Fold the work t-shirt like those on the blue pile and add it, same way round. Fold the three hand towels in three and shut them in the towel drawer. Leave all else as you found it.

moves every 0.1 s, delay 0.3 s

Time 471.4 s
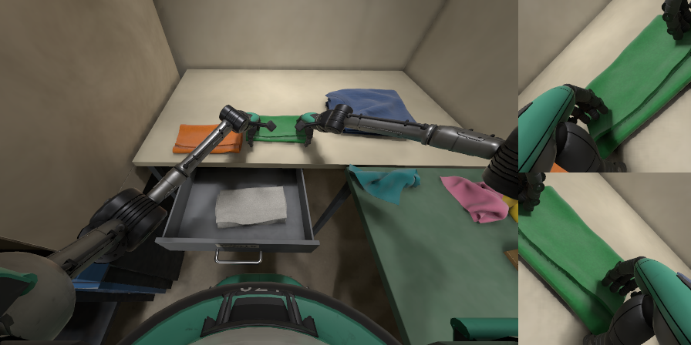C554 R541622378496599517476483596068t515505624i521589625m504588625r488589621l473588610e597549283 L492621378504599517476517404068t515495624i521412625m504411625r487411622l472409608e435585278 E500549

R500503503t501512500i500493500m500497500r500493500l499496499 L501503503502500500500t501488500i500507500m500503500
R500503504502500501500t502523499i500489500m500494500r500495500l500496499 L501503504503499500500t502477498i499511499m500506499r500506500l500504500
R499503504503500500500t502525497i500487499m500492499r500496500l500498499 L501503505503499499500t502474497i499513499m500508499r500504500l499503500
R499502504504500500500t502529493i500483498m500488499r500493500l500495500 L501502505503500499500t502473494i499516498m500512499r500507500l500506500
R499500504504500501500t501522493i500484497m500487498r500490500l500491500 L501499504503500499500t501480494i500515498m500512499r500509500l500509500
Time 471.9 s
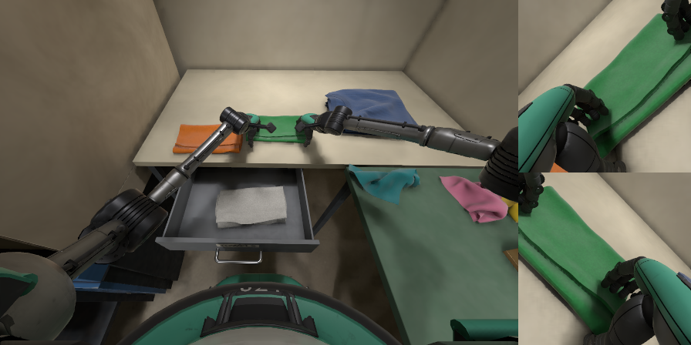C554 R541622379495598518477482596063t515508624i521585625m504586625r488584621l473584610e597549284 L492622379504598518476518405063t515492624i521416625m504413625r487416622l473415609e436586278 E500549

R499500503503500501500t500510497i500489498m500490499r500490500l500490500 L500499502504500499500t500490497m500510499r500510500l500510500
R500500503504500501500t500498502i500495500m500494500r500491500l500491500 L500500502504500499500t499501502i500505500m500507500r500509500l500509500
R499500503504500501500t499495503i500497501r500493500l500493500e500503499 L500501503504500499500t499506503i500502500r500508500l500508500
R500500503505500501500i500497500m500497500r500494500l500495500e501504498 L501500504505500499500m500503500r500506500l500506500
R500500503506500501500i500497500m500497500r500495500l500495500 L501500503505500499500t499503501i500501500m500502500r500505500l500505500
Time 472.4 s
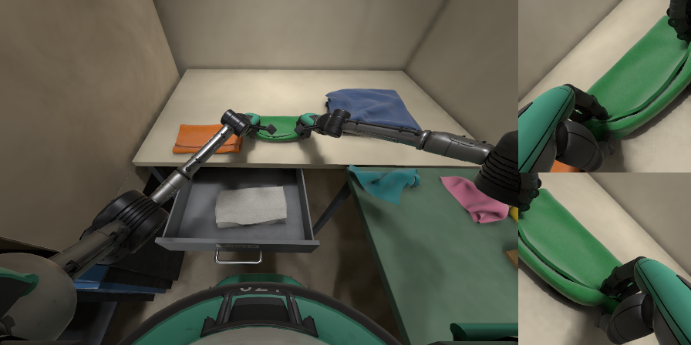C554 R540623381494597523477477594012t517541619i521566623m504570623r488572621l473574609e596552283 L493623381506597523477524406012t517458619i521435623m504429624r487427622l473426609e436586277 E500549

R500501503506500501500t500501500i500497499m500497500r500496500l500496500 L501500503506500498500t500501501i500501501
R499501503507500502500t500509498i500494499m500496500 L501501503507500498500t500493498i500505500m500503500r500502500
R499501503507500502500t501514495i499491497m500495499r500498500l500498500 L500501503507500498500t501485495i500509498m500506499r500502500l500501500
R500501502505500501500t502521491i499487496m501492498r500498500l500498500 L500500503505500499500t502479491i500513496m500508498r500503500l500502500
R500500502t502520491i499486496r500497500l500498500 Lt502480492i500513496m500507498r500503499l500503500
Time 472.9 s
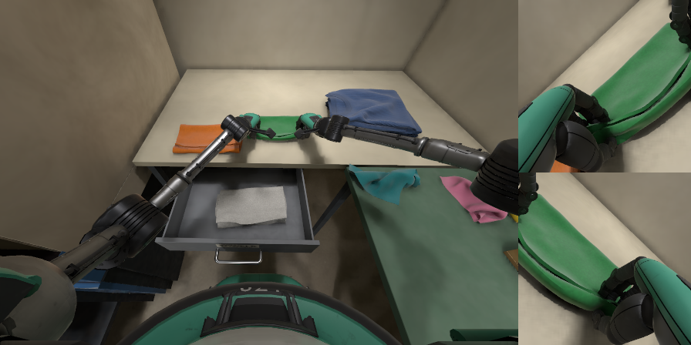C554 R540623383493595532477468592014t516536622i521563624m504566624r488563621l473565609e597555281 L493623383508595531478532408014t516465622i520437624m504434624r487437622l472435609e436588276 E500549

Ri500487496l500498500 Lt501483493r500503499l500503500
Rt502518492m500493498r500497500l500498500 Lt501485494i499511496r500503500l500503500
Rt502519492i500487496r500497500l500498500 Lt501483493i499513496m501506499r500503500l500503500
Rt502522491i499485495m500492498l500498500 Lt502480490i499515494m501507498
Rt502523490l500498500 Lt502479490i499516494m500507498r500502500
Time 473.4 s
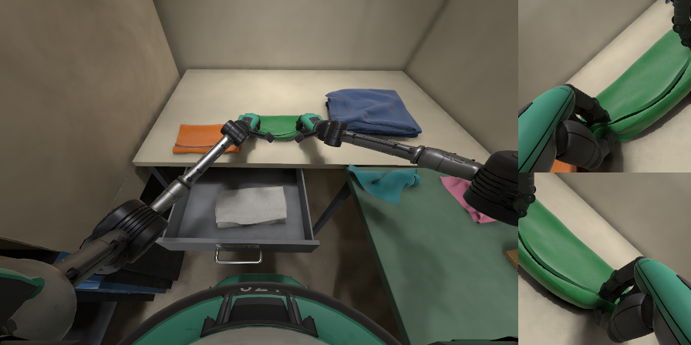C554 R539623384491592538478461589007t516540621i521561624m505563624r488560622l473562609e597559280 L494623384509592538478539411005t517459621i521440625m504439624r487440621l472439609e436589274 E500549

Rt502523489i499484494m500491497r500497499l500498500 Lt502478489i499516494m500508497l500501500
Rt502524489i499483494m500490497l500498500
Lt502478489i500517494r501502500l500501500
Ri499482493r500497500l500499500 Lt502477489l500501500
Rt503525488m501490496r500497500l500498500
Ri500482493r500497500 Li499517493m500508497l500501500
Lt502476489i499518493r500502499l500501500
hold
